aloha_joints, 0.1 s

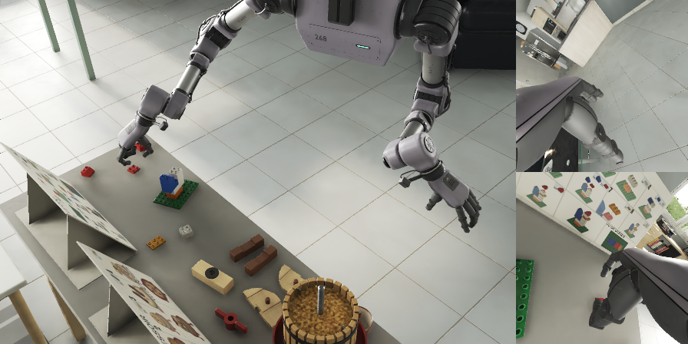R joints -25 50 97 16 -47 54, 364 -581 76, -5 -4 -100, 85 -52 -2, 26, tips 16 18 109, 23 75 110, 5 43 74, -11 40 66, -27 37 59. L joints -30 -1 125 -41 -94 69, 203 379 111, -18 7 -98, -23 -97 -3, 96, tips 15 12 123, 26 -105 124, 5 -106 125, -16 -106 122, -40 -102 103. Torso joints 496. Base. Camera 1364 515 1212, -64 -41 -65, -50 87 -5
[-0.526, -0.020, 2.183, -0.716, -1.634, 1.205, 1.00, 0.015, 0.012, 0.123, 0.026, -0.105, 0.124, 0.005, -0.106, 0.125, -0.016, -0.106, 0.122, -0.040, -0.102, 0.103, -0.432, 0.879, 1.699, 0.271, -0.813, 0.947, 0.27, 0.016, 0.018, 0.109, 0.023, 0.075, 0.110, 0.005, 0.043, 0.074, -0.011, 0.040, 0.066, -0.027, 0.037, 0.059, 0.496, 0.000, 0.000, 0.000]

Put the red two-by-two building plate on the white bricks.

[-0.525, -0.019, 2.182, -0.717, -1.633, 1.205, 1.00, 0.015, 0.012, 0.123, 0.026, -0.105, 0.124, 0.005, -0.106, 0.125, -0.016, -0.106, 0.122, -0.040, -0.102, 0.103, -0.477, 0.947, 1.581, 0.460, -0.576, 0.751, 0.29, 0.016, 0.016, 0.108, 0.023, 0.076, 0.110, 0.005, 0.044, 0.075, -0.011, 0.040, 0.066, -0.027, 0.037, 0.059, 0.496, 0.000, 0.000, 0.000]
